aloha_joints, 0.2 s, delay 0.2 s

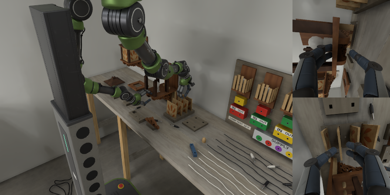R joints -24 36 41 -18 -47 -147, 655 14 946, -10 0 -99, -99 0 10, 22, tips 0 -20 145, 12 20 146, -12 19 146. L joints -6 -19 83 -10 -23 14, 492 199 914, 99 0 -14, -14 0 -99, 40, tips 0 29 146, 12 -28 146, -12 -28 147. Torso joints 824. Base. Camera -337 -934 1711, 50 71 -50, 81 -59 -3
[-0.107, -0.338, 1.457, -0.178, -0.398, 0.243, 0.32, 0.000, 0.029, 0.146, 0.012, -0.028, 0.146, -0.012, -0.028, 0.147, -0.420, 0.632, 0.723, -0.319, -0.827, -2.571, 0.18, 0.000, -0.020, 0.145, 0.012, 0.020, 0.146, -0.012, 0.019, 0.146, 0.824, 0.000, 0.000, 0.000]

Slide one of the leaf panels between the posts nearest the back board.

[-0.106, -0.334, 1.442, -0.171, -0.410, 0.236, 0.20, 0.000, 0.029, 0.146, 0.012, -0.010, 0.142, -0.012, -0.010, 0.142, -0.419, 0.702, 0.525, -0.357, -0.715, -2.517, 0.09, 0.000, -0.013, 0.145, 0.012, 0.014, 0.146, -0.012, 0.013, 0.146, 0.823, 0.000, 0.000, 0.000]
